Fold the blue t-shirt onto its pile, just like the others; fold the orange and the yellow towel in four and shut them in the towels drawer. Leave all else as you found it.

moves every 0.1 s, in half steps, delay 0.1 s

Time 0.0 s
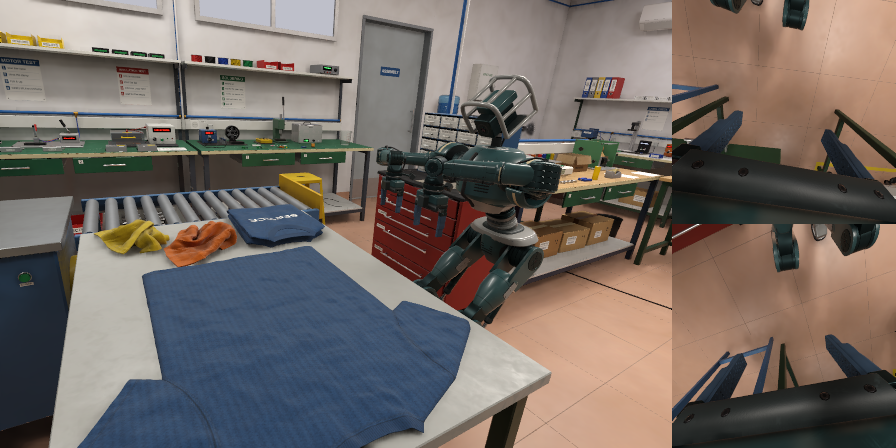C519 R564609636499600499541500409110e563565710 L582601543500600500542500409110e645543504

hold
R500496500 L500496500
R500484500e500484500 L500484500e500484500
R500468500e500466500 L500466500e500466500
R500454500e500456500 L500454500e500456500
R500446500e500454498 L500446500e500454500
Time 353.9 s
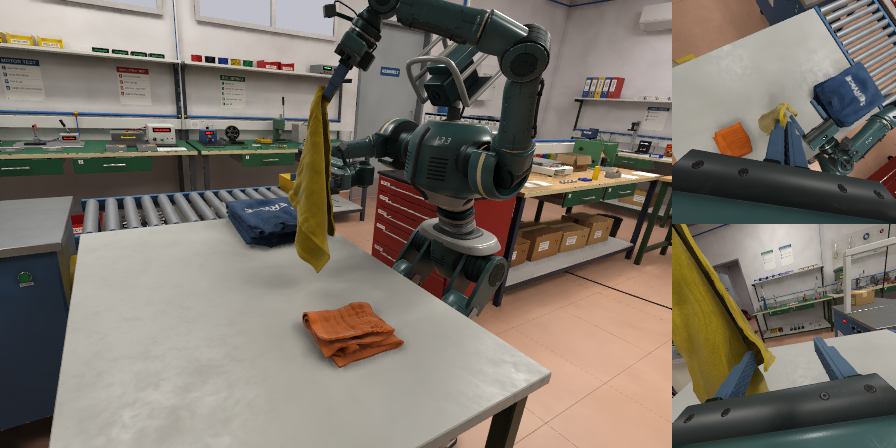C519 R477551488419500442442500581080e478550582 L493498467451587510520500598003e590473450

hold
hold
hold
hold
R502500496500500500493
R502502492500500500479
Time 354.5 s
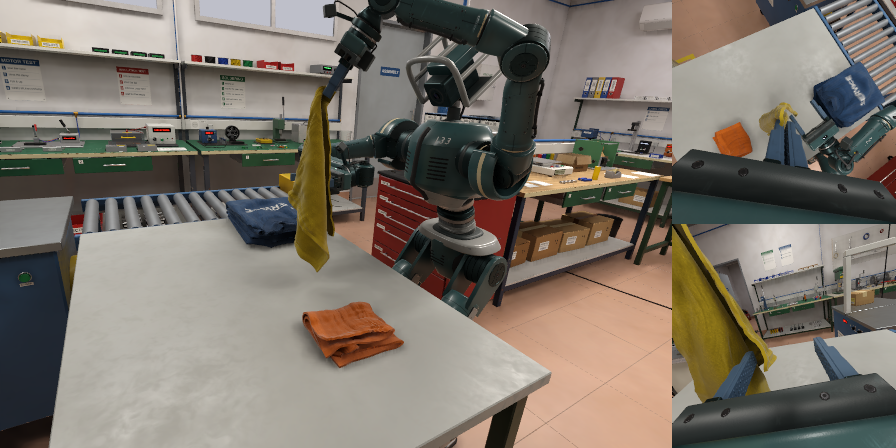C519 R477551488419500442442500581080e478550582 L493498467451587510520500598003e590473450

R505502488
R505502486500502500478
R505502484
R505504482500500500482
R503504484
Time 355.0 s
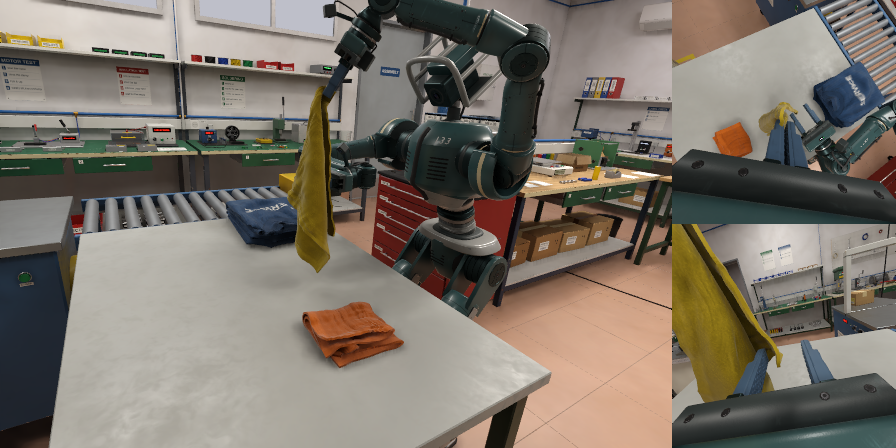C519 R478552485418500442442500582047e479550577 L493498467451587510520500598003e590473450

R501504484500500500489
R501502488
R501502490
hold
hold
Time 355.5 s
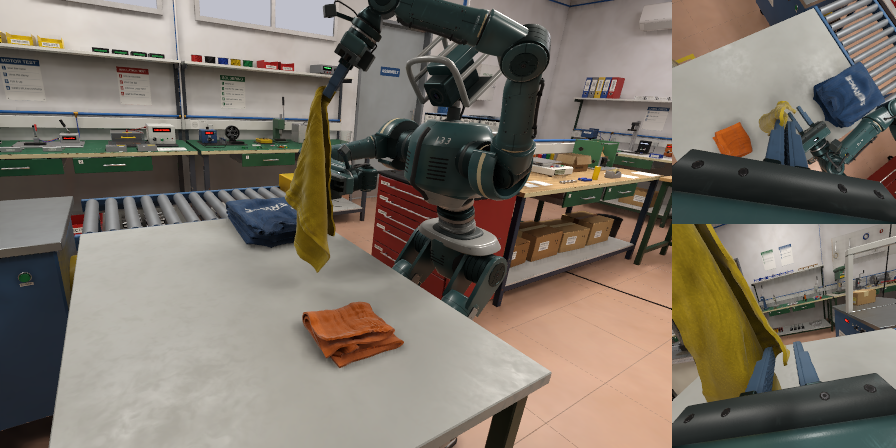C519 R478552481418500442442500582027e480551574 L493498467451587510520500598003e590473450

hold
hold
hold
hold
R500500500500500500473
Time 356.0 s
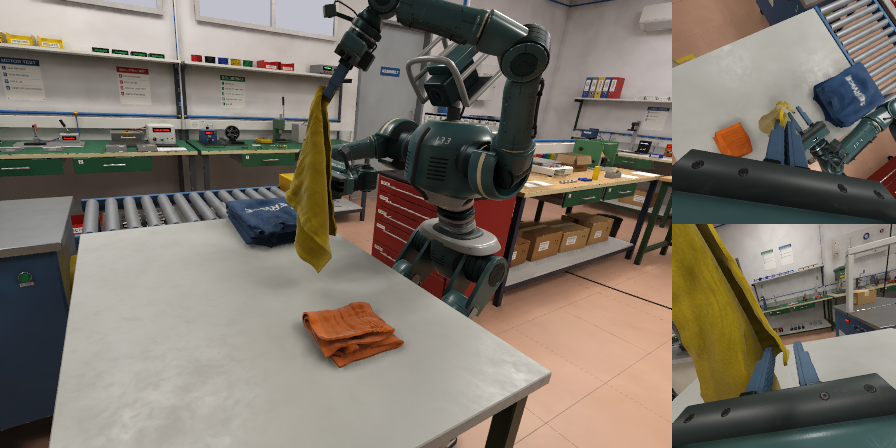C519 R478552481418500442442500582027e480551574 L493498467451587510520500598003e590473450

hold
hold
hold
hold
hold
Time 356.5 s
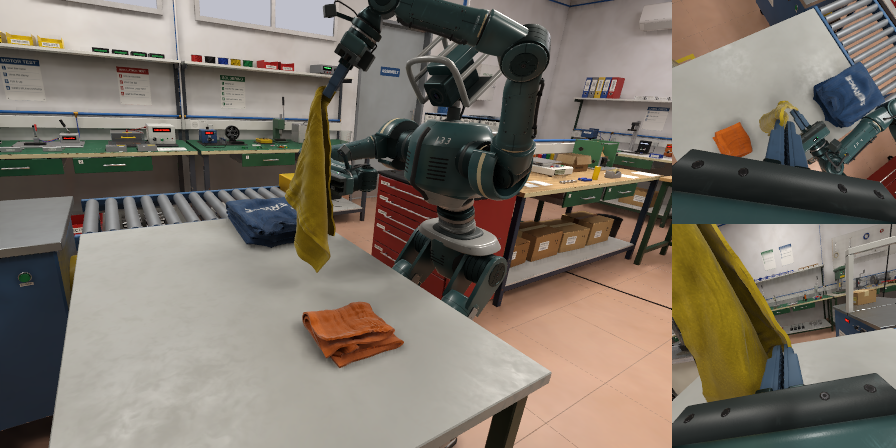C519 R478552481418500442442500582003e480551574 L493498467451587510520500598003e590473450

hold
hold
hold
hold
hold
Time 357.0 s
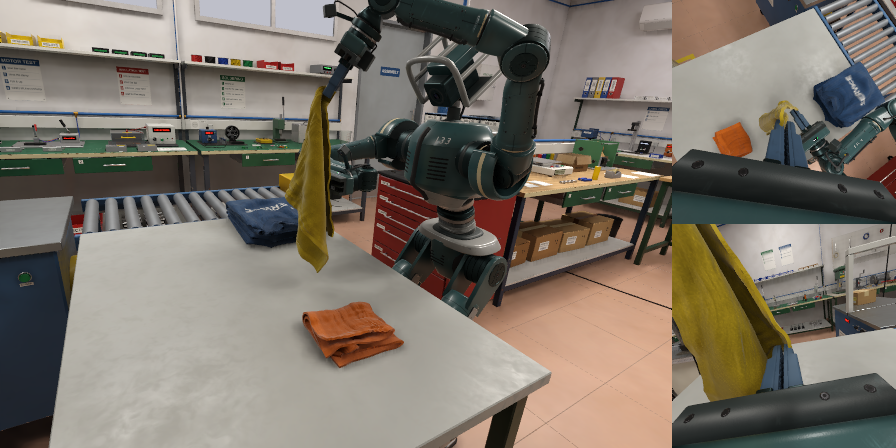C519 R478552481418500442442500582003e480551574 L493498467451587510520500598003e590473450

hold
hold
hold
hold
hold
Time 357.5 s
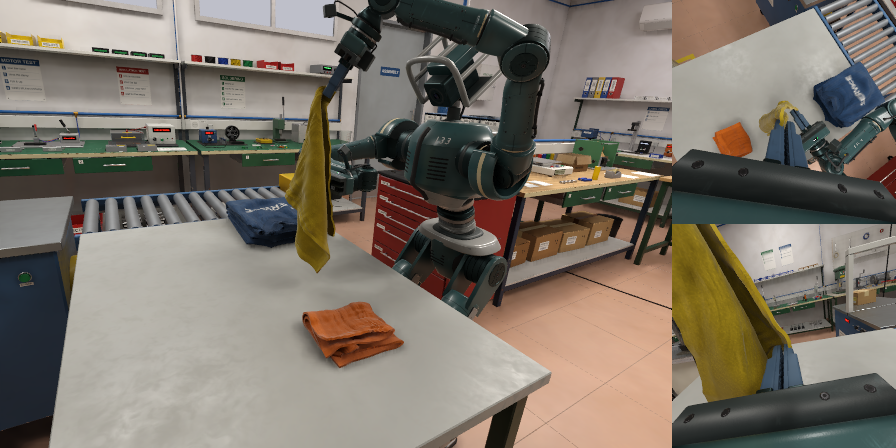C519 R478552481418500442442500582003e480551574 L493498467451587510520500598003e590473450

hold
hold
hold
Re498486498
Re494456492
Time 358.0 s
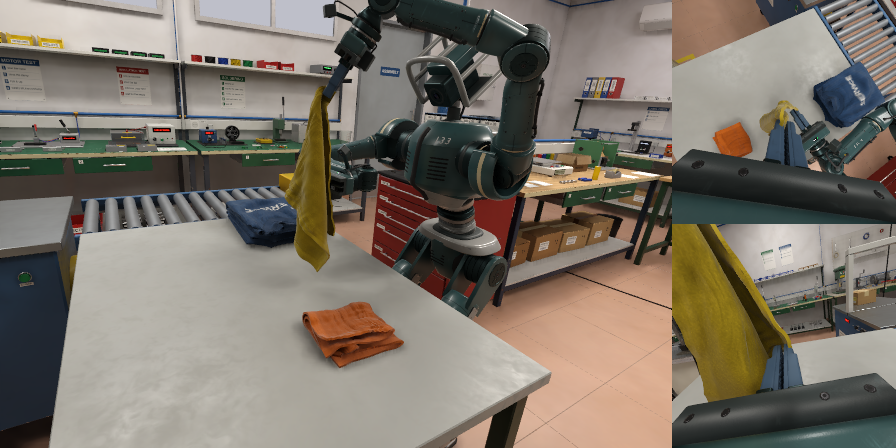C519 R478552481418500442442500582003e480551574 L493498467451587510520500598003e590473450

Re493438490
Re495430488
Re499428486
R500498500e503430484
Re507418480
